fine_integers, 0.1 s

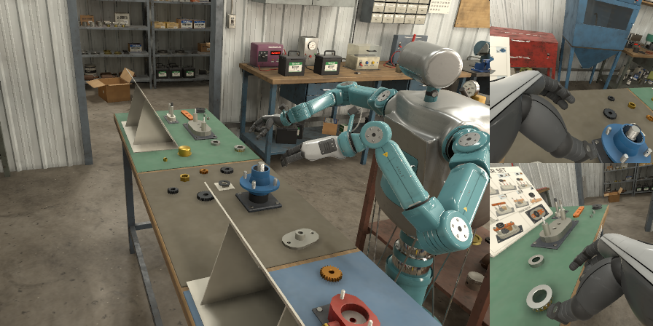R 555 -476 70, 73 20 -66, 26 -96 0, 41, tips 15 8 125, 16 85 125, 6 44 75. L 563 177 234, 23 -73 -64, -96 -29 0, 70, tips 15 -4 125, 21 -90 126, 4 -90 125. Base. Camera 891 1153 657, -17 -90 -40, -99 16 6
55520,-47645,7035,-27395,-3681,-12479,4129,1528,808,12472,1553,8515,12547,612,4359,7455,56283,17663,23384,19812,-14663,9308,7033,1493,-448,12473,2117,-8974,12583,420,-8987,12535,0,0,0

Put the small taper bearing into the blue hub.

56395,-47355,6234,-27399,-3700,-12473,4185,1535,815,12473,1556,8533,12548,612,4426,7403,56283,17650,23392,19810,-14665,9310,7065,1509,-412,12472,2112,-8996,12581,421,-8995,12531,6,-10,0
